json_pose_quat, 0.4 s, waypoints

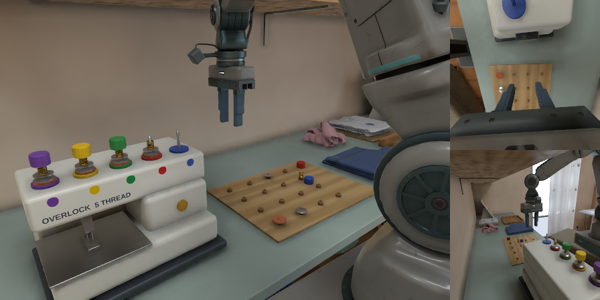R 529 -62 247, 0 1 -100, 100 8 0, 40. Base. Camera -44 329 418, 79 -51 -34, -55 -83 -2
{"arm": {"position": [0.529, -0.062, 0.247], "rotation": [0.003, -0.677, -0.736, -0.002], "gripper": 0.040}, "base": [0.000, 0.000, 0.000]}

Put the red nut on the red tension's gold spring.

{"arm": {"position": [0.562, -0.195, 0.175], "rotation": [0.000, -0.676, -0.736, -0.004]}}
